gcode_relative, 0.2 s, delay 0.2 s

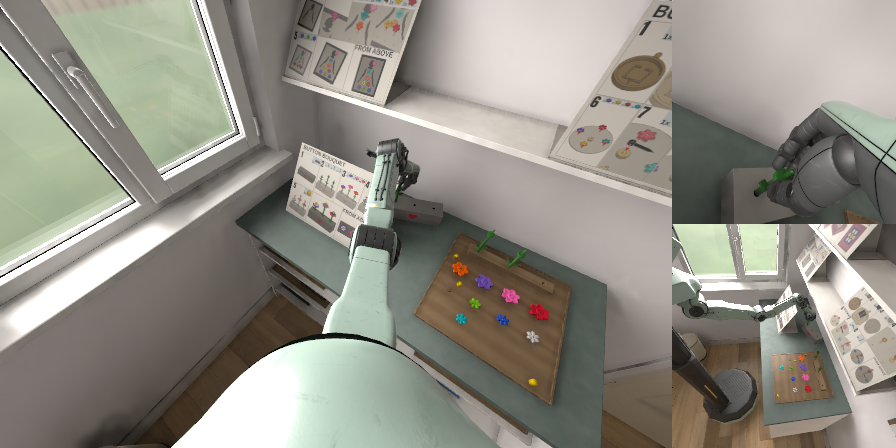R 851 -255 961, 1 -2 -100, 65 -76 3, 13, tips 20 39 149, 28 72 150, 5 71 150, -13 48 80. Base. Camera 107 0 1618, 64 0 -77, 0 -100 0

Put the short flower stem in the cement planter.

G91 G1 X0.7 Y0.0 Z-4.6 A0.0 B0.0 C0.0 S0.2
